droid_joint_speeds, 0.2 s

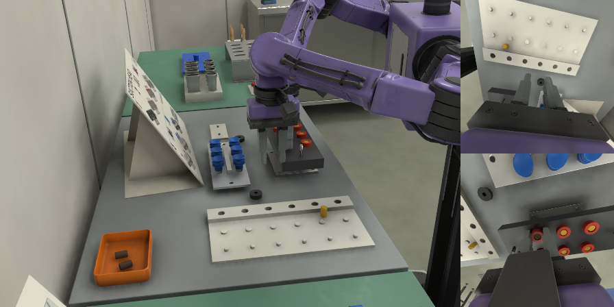R joints 114 -15 69 72 -33 -87 91, 415 169 89, 0 0 -100, 21 -98 0, 25. L joints 115 78 76 114 58 120 96, 440 358 146, 0 0 -100, 98 21 0, 28. Torso joints 724. Base. Camera 404 1249 595, 12 -89 -44, -99 -11 -5

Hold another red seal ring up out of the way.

[0.01, 0.01, 0.00, 0.02, 0.00, 0.01, 0.00, 0.79, 0.00, 0.00, 0.00, 0.00, 0.00, 0.00, 0.00, 0.71, 0.000, 0.000, 0.000, 0.00]
